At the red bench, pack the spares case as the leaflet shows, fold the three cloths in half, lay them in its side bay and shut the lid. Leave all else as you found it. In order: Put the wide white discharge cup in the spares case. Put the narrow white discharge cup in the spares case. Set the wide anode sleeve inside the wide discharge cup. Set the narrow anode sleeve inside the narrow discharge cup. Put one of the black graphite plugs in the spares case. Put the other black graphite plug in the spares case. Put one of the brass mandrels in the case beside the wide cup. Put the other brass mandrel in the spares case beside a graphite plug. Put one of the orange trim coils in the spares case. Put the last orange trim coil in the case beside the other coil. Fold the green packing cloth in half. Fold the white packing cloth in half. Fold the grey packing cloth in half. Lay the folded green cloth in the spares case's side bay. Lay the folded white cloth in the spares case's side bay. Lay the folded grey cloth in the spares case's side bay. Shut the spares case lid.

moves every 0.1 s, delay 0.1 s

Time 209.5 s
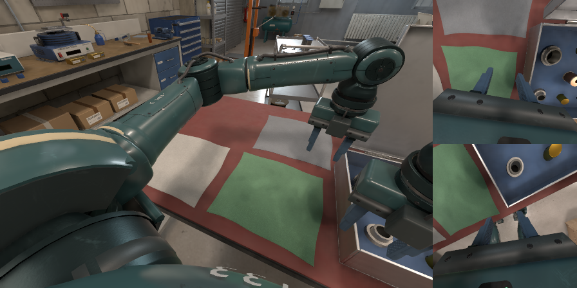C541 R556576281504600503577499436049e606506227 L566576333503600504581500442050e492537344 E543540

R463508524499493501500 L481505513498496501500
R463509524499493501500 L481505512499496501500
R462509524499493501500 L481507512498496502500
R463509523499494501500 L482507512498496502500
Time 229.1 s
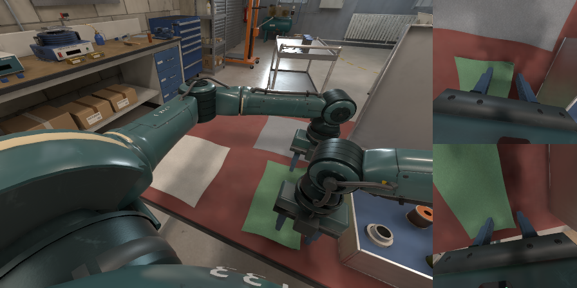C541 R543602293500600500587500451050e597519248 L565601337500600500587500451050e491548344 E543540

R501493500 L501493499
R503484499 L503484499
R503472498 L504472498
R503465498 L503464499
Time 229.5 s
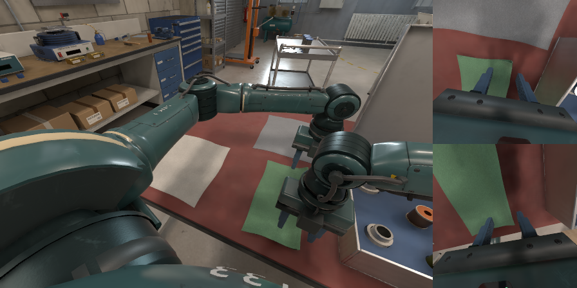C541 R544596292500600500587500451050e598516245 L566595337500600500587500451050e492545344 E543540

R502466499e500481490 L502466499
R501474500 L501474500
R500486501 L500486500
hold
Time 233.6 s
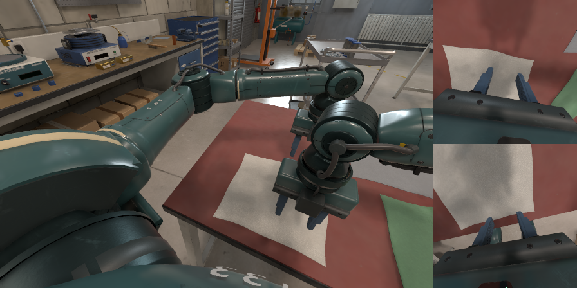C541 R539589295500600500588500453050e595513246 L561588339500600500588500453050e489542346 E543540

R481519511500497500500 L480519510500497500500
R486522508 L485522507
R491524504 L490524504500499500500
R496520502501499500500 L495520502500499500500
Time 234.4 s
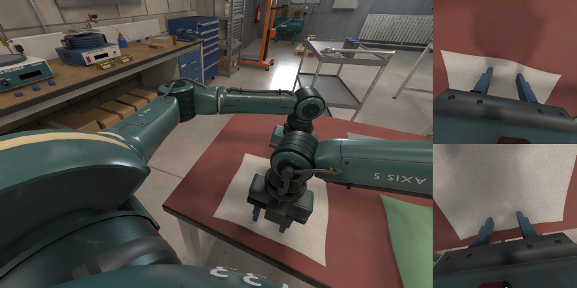C541 R532604299500600500590500457050e587522256 L553603343500600500590500457050e479550348 E543540

R500505500 L500505500
L500504500
hold
hold
R500504500499500500495 L500504500500500501495
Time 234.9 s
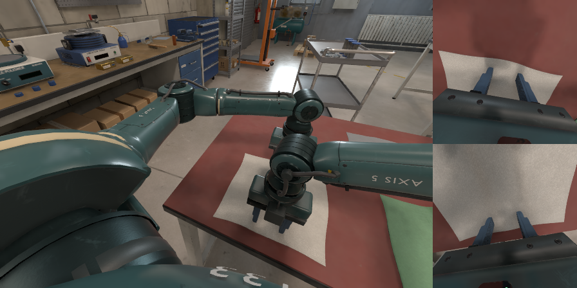C541 R532605299500600501590500457050e587522256 L553604344501600500590500457050e479551348 E543540

hold
R501505500500500500500
hold
R501504500500500500494 L499505501500500501495
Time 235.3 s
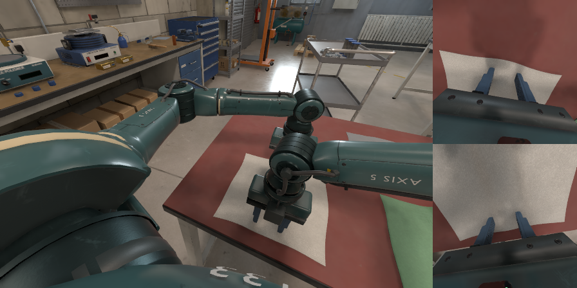C541 R531605299500600500590500457046e588523257 L553604343501600500590500457045e479551348 E543540

hold
hold
hold
R500505500500500500494 L499505501500500501494
hold
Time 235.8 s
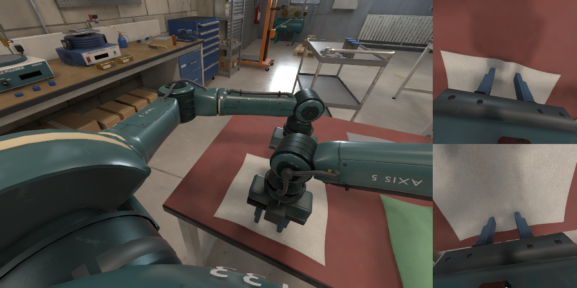C541 R532605299500600500590500457041e588523257 L553604344501600500590499457041e479551348 E543540

hold
hold
R500505500500500500494 L498504501499500501494
hold
hold
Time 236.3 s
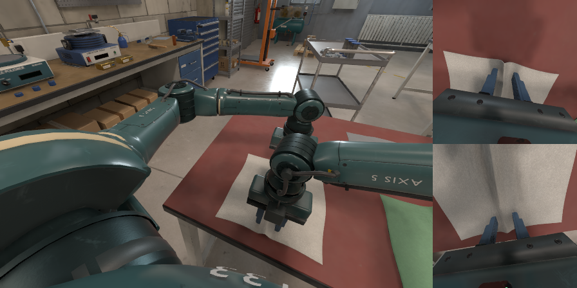C541 R531605299500600500590500457032e587523257 L553604344501600500590499456030e479551348 E543540

hold
R501505500500500500494 L499505501500499501494
hold
R501505499499500500497 L499505500500500501500
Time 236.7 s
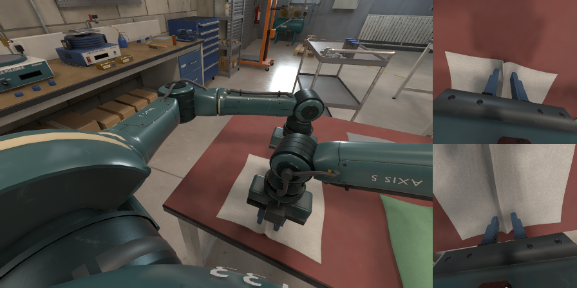C541 R532605299500600501590500457027e588523257 L553604344501600500590499457025e479551348 E543540

hold
R500505500500500500494 L499505500500500501494
hold
hold
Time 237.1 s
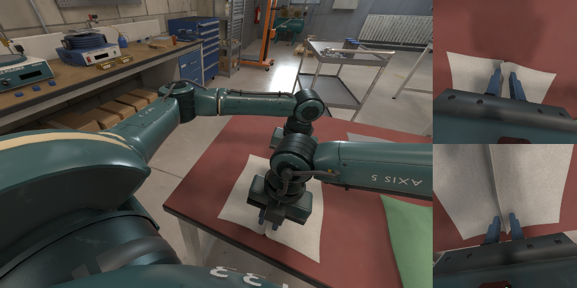C541 R532605299500600501590500457020e588523257 L553604344501600500590500457020e479551348 E543540

hold
R501505500500500500494 L499505501499500501494
hold
R501505500500500500497 L498505501500500501497
hold
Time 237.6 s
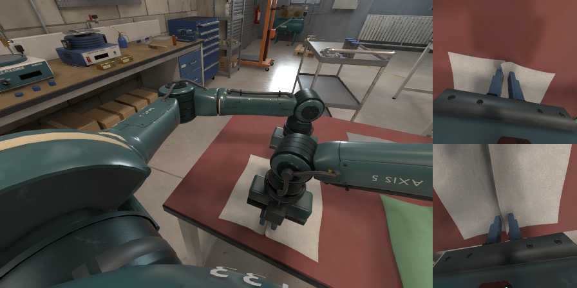C541 R532605299500600501590500457014e588523256 L553604344501600500590499457013e479551348 E543540

R500505500499500500495 L499505501500500501496
hold
R500505500500500500497 L498505501500500501497
hold
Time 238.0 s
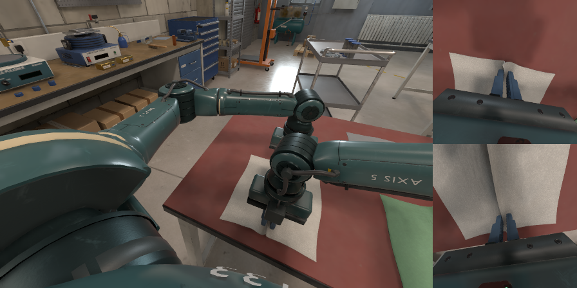C541 R532605299500600500590500457005e587523257 L553604344501600500590500456005e479551348 E543540

R501505499500500500497 L499505500499500501497
hold
hold
hold
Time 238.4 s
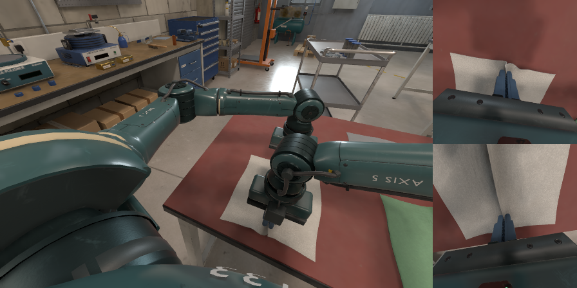C541 R532605299500600501590500457002e588523256 L553604344500600500590500456002e479551348 E543540

hold
R501505499499500500504 L500505500500500500504
hold
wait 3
R501498499e498495499 L500498500e500495499
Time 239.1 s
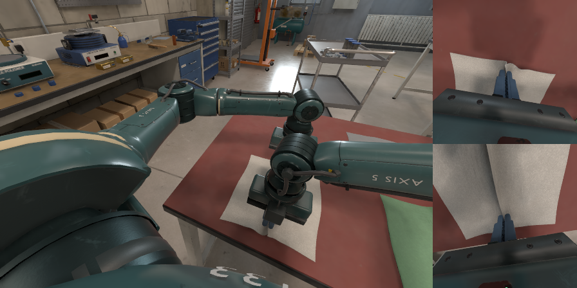C541 R532605299500600500590500457002e588523256 L553604344501600500590500457002e479551348 E543540

R501491499 L500492500
R500482500 L500482500
R500477500 L500477500
R500475500 L500475500
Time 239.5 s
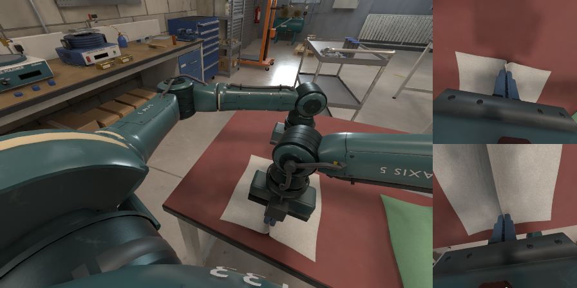C541 R532598299500600500590500457002e588519255 L553597343500600500590500456002e479547348 E543540

R501476499 L501475500
R501475499 L502475499
R502476498 L503476499
R503475499 L504476499
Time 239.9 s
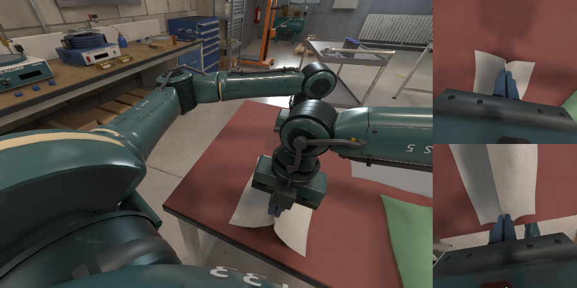C541 R532588299500600500590500457002e589514252 L554587343501600500590500456002e480543348 E543540

R503476498500500500500 L504476498
R504476498 L505476498
R504477497 L505477498e507485498
R504482498 L504482498500499501500
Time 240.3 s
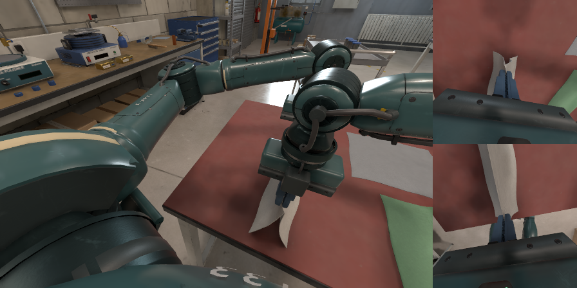C541 R534579298500600500590500457002e590511250 L555578342501600500590499456002e482540348 E543540

R502488499 L502488499
L501495500500500500500
R500498500
hold
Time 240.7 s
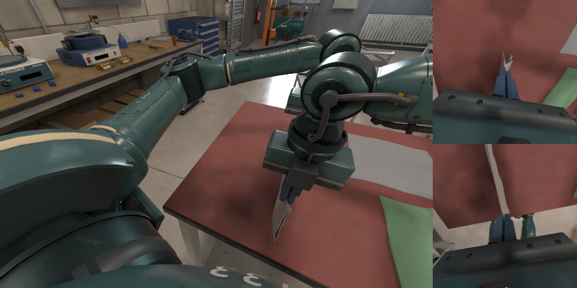C541 R534576297500600500590500457002e590509248 L556574342500600500590500457002e484537347 E543540

hold
hold
hold
hold
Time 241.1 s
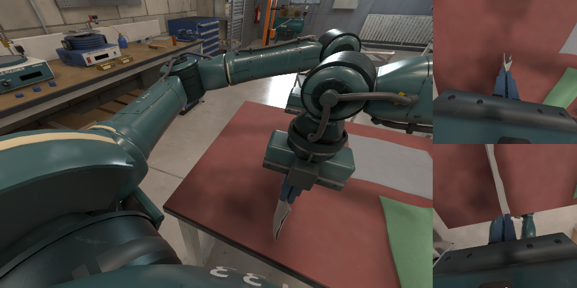C541 R534576297500600500590500457002e590509248 L556575342500600500590500457002e484537347 E543540

hold
hold
hold
hold
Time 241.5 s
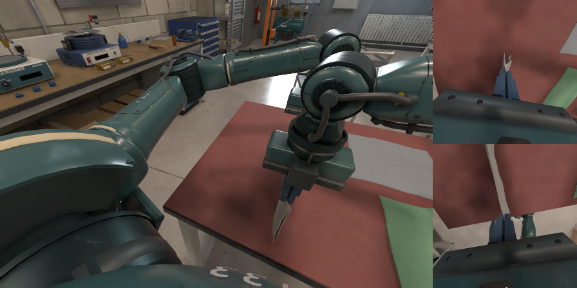C541 R534576297500600500590500457002e590509248 L556575342500600500590500457002e484537347 E543540

hold
hold
hold
hold
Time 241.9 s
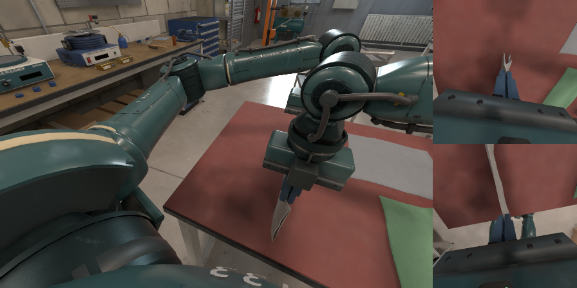C541 R534576297500600500590500457002e590509248 L556575342500600500590500457002e484537347 E543540

hold
hold
hold
hold
hold
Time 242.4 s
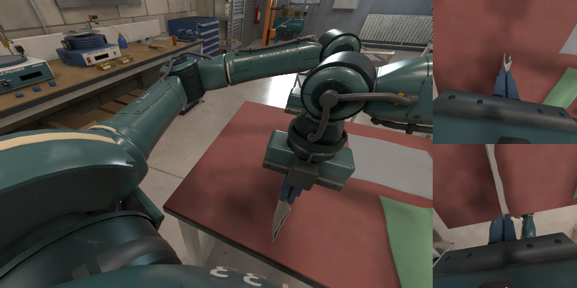C541 R534576297500600500590500457002e590509248 L556575342500600500590500457002e484537347 E543540

hold
R505506498 L505506498
R510511495 L510511496
R515513493 L515513493
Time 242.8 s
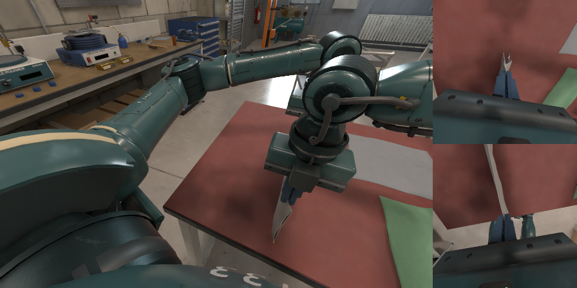C541 R536578297500600500590500457002e592510247 L558577341500600500590500457002e486538347 E543540

R518512491 L517513491
R521515489 L521516489
R524520488 L524519488
R526524488 L526523488
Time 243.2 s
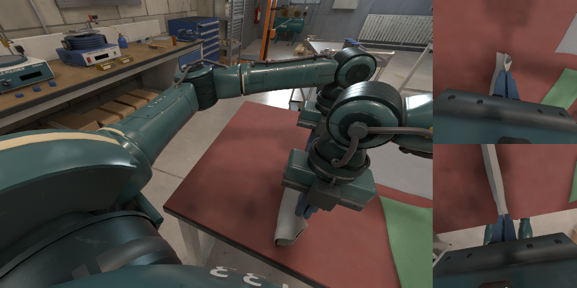C541 R545585292500600500590500457002e599513242 L567583337500600500590500457002e494541344 E543540

R526526488 L526526488
R525528488e516511486 L525528488
R523528489 L523529488
R519526491 L518526491
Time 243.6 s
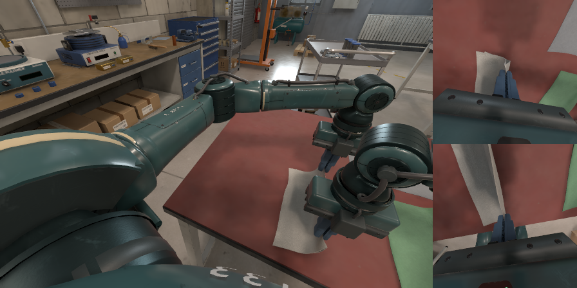C541 R555596287500600500590500457002e606518236 L577595332499600500590500457002e504546338 E543540

R514522494 L514522493
R509516496 L509515496
R506510497 L505510497
L502504498
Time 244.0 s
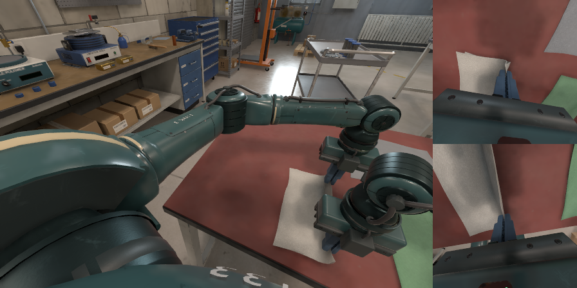C541 R560603285500600500590500457002e609522234 L582602329500600500590500457002e508550335 E543540

L501502500
L500502501500500500500
hold
hold
R500501500
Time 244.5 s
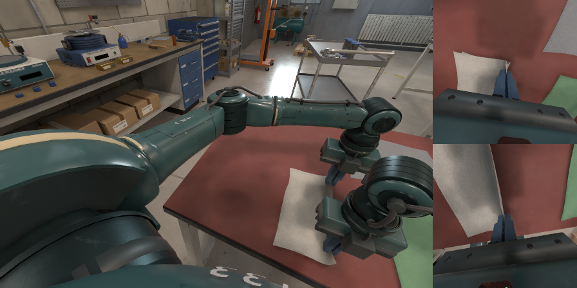C541 R560603285500600500590500457002e609522234 L582602329500600500590500457002e508550335 E543540

R500501500500500500540 L499502500500500500540
R500501500500500500540 L499502500500500500540e499498501
R500500500500500500540 L499501500500500501540e500497500
R500500500500500500534 L500499500500500500537e501497500
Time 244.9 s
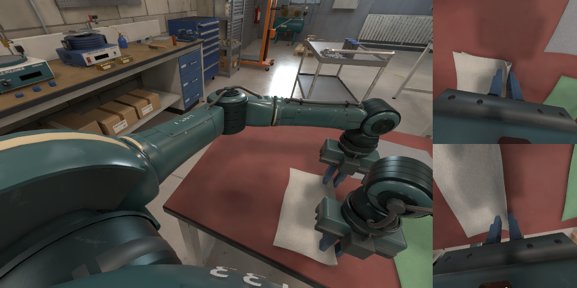C541 R560604285500600500590500457025e609522234 L582603329500600500590500457022e508549335 E543540

L500499500
hold
hold
hold
